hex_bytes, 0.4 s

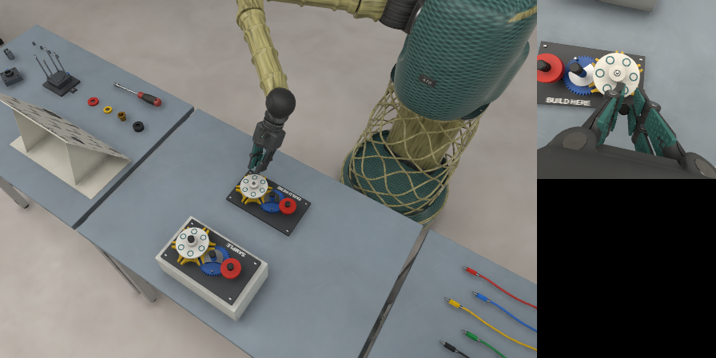R -36 1077 746, -30 90 -32, -73 0 69, 16. Camera 1173, 0 84 54, 100 0 0

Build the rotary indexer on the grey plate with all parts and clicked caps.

A2D6D78398297FF7C9FF6
